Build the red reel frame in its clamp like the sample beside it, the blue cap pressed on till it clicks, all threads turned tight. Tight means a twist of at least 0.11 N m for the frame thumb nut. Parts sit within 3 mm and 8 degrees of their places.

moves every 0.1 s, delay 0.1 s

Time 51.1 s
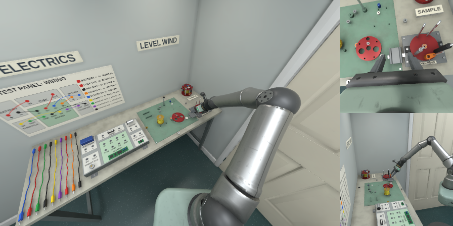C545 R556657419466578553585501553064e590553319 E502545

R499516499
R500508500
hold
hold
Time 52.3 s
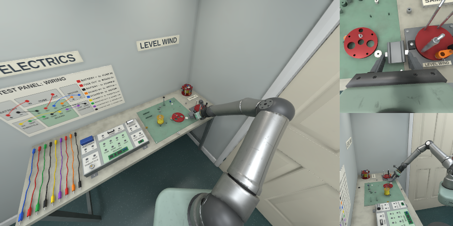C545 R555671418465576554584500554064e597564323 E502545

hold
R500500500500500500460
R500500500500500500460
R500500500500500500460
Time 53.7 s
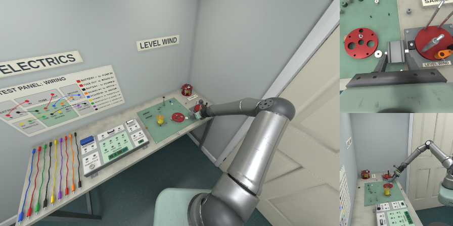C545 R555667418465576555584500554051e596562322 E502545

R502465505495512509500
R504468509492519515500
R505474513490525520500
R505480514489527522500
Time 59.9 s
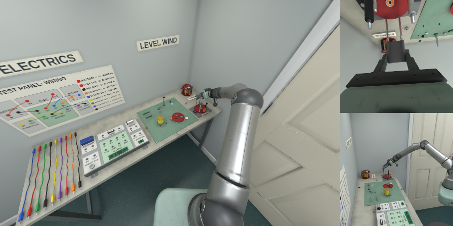C545 R568640451455557569416499446050e577562334 E502545

R501498500
R501494500
R500490500
R499490500
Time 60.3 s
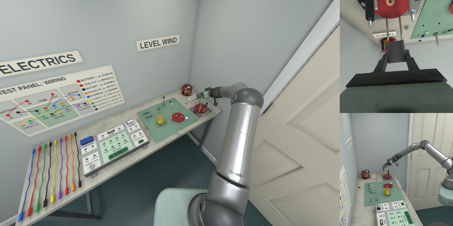C545 R568638451455557568416498446050e576562333 E502545

hold
R500498500
hold
hold
R500500500499501497500
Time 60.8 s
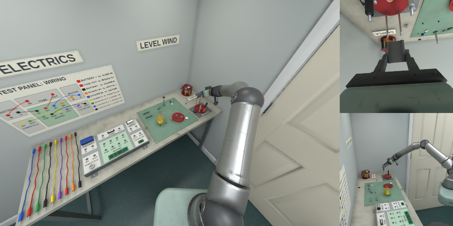C545 R568636451455557568416498446050e576560333 E502545

R501500500498503494500
R500499499498502495500
R500500499
R501501500
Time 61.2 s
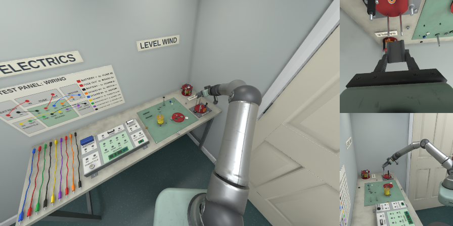C545 R568636451460562568415502448050e572558333 E502545

hold
R500501500500501500500
R500505500
R500508500500502501500
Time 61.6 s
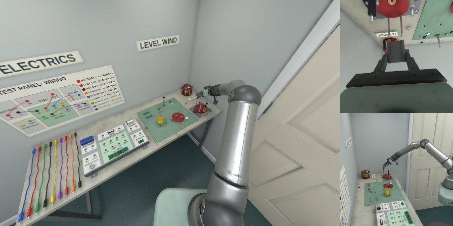C545 R568636451461562568414502449050e572558333 E502545

R501508500
R500507500
R500505501
R500504500
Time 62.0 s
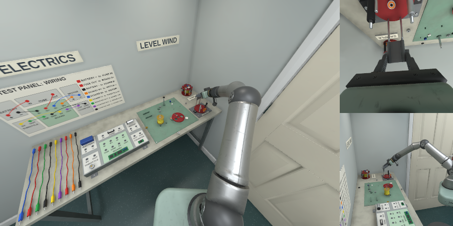C545 R568640451461561569413501450050e573560333 E502545

R500504500
hold
hold
R500498501
R500494501
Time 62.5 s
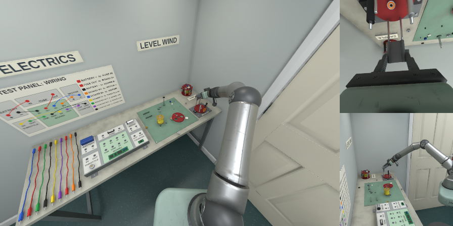C545 R568640451461561569413501450050e573560334 E502545

R500490500
R500490500
R500494500
hold
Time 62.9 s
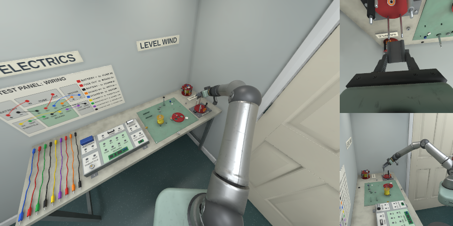C545 R568637451461561569413501450050e572558333 E502545

hold
hold
R500500500497502500500
R500500501495504500500
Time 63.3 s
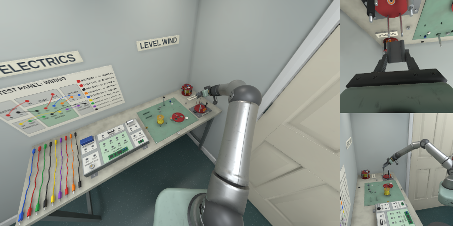C545 R568637451462562569413501450050e572558333 E502545

R499500501497504499500
R500500500499502499500
hold
hold
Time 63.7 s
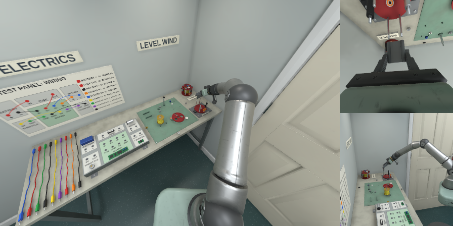C545 R568636451465565567411500454050e569557333 E502545

R500504500
R499508500
R499510500
R500508500
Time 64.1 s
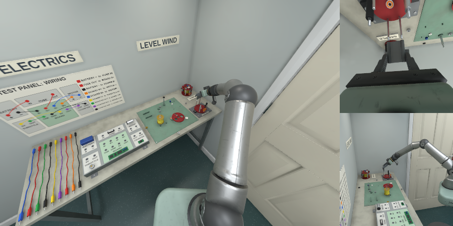C545 R568639451465565567411500454050e569558334 E502545

R500506500
R500504500
R500502500
hold
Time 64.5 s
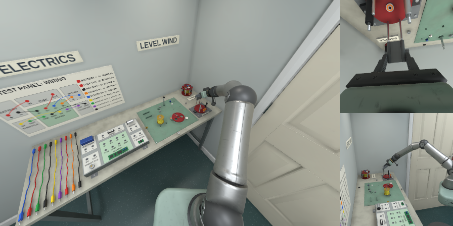C545 R568641451465565567411500454050e570560334 E502545

R500500500
hold
R500501500
R500507500
R500513500
R500519500
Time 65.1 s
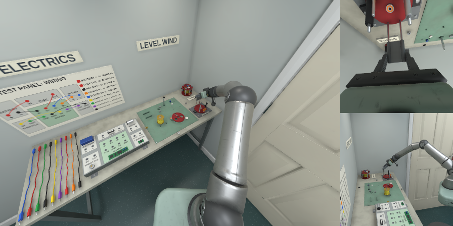C545 R568643451465565567411500454050e570560335 E502545

R500521500
R500522500
R500522500
R500519501
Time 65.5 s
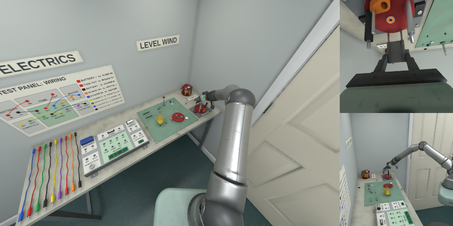C545 R568651451465565567411500454050e573565337 E502545

R500516500
R500512500
R500508500
hold
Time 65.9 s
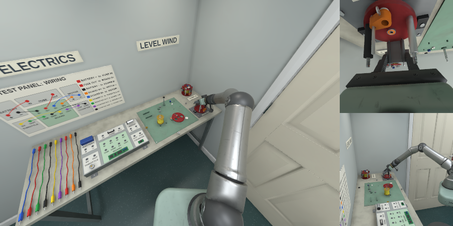C545 R568659451465565568411500454050e575570339 E502545

R500501500
hold
hold
R500500500500500500510
R500500500500500500507
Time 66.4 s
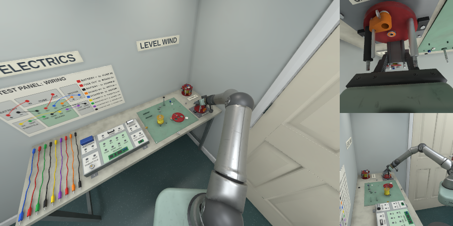C545 R568660451465565567411500454061e575570339 E502545

hold
hold
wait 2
R500491500
R500480500
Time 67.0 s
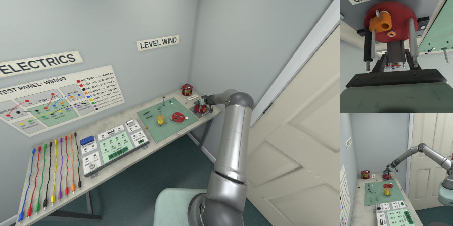C545 R568660451465565567411500454057e575570339 E502545

R499470500
R498466501500499499500
R487472502503493490500
R475482503506485480500
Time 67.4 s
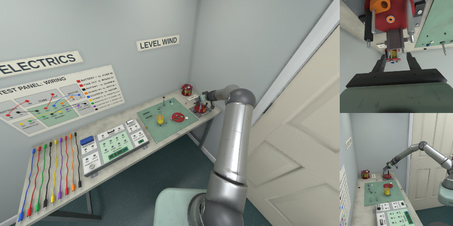C545 R568648451465565567411500454057e572563336 E502545

R466492504507480474500
R463497504507478472465
R462499504507477471500
R463500503507476471500
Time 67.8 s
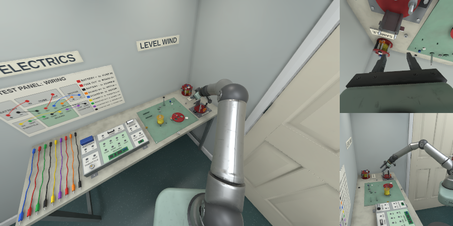C545 R554643453471570565434535433057e561558336 E502545

R462501503506476471500
R463501503505476471500
R462500504504475471500
R463500504503475472500
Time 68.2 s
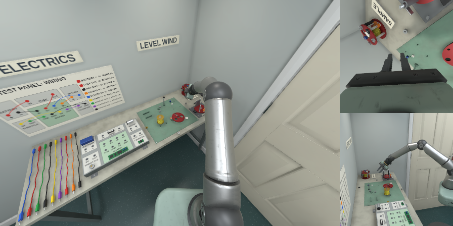C545 R538643454479575563484561422022e547557337 E502545

R463501503503475472500
R463501503502474472500
R463501503501473473500
R463501502500473473500
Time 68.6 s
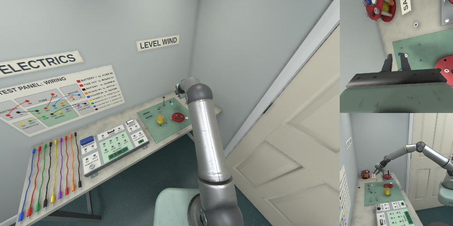C545 R521643456488579560541559431022e531560338 E502545

R464502502500474473500
R463501503499473474500
R464502503498473475500
R467503502498475476500
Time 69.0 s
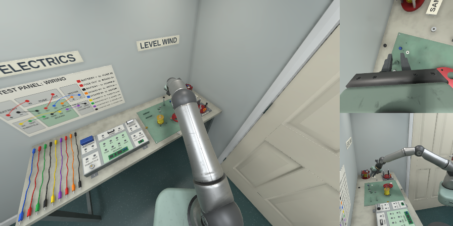C545 R503644457498583556588528462022e516569338 E502545

R471505501498479480500
R478507501498483484500
R488510501499490491500
R496511501
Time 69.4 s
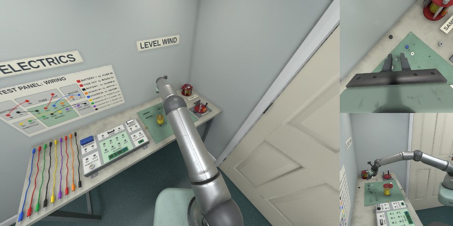C545 R492646457504584555599502489022e511576340 E502545

R500508500
hold
hold
hold
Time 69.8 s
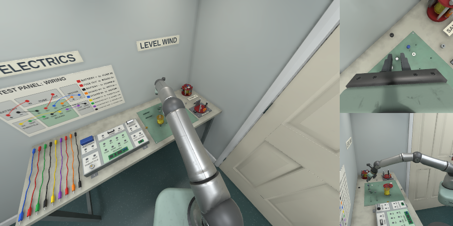C545 R491649457505584555600500491022e510578340 E502545

R500508500
R500515499
R500520499
R500520499
